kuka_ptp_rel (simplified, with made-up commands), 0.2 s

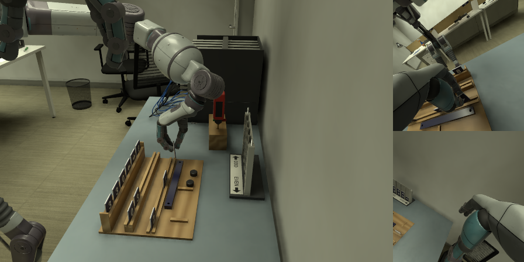R joints 16 124 23 119 102 -57 45, 605 -339 1340, 0 0 -100, 100 0 0, 119, tips 21 -14 152, 30 130 154, 6 130 155. L joints 105 38 -103 83 116 -95 -129, 650 209 879, 1 0 -100, 99 15 1, 0, tips 21 -48 153, 30 -68 154, 6 -67 155. Torso joints 489. Base. Camera 808 -720 1433, -7 88 -47, 100 8 0

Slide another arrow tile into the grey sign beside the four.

R: PTP_REL {A1 0.09, A2 -0.11, A3 -0.08, A4 0.06, A5 -0.04, A6 -0.03, A7 -0.02}
L: PTP_REL {A1 0.54, A2 0.41, A3 0.85, A4 -1.41, A5 3.21, A6 2.14, A7 5.44}
